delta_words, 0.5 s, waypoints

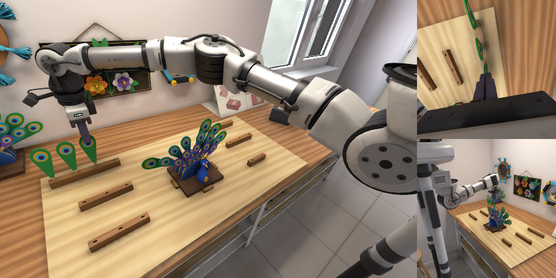R -337 371 469, 0 100 0, -59 0 81, 1. Base. Camera 527, 5 59 80, 100 -8 0

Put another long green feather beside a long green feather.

R right 59 up 51 near 12 tipaway 8 tipright 10 close 1 B499500500
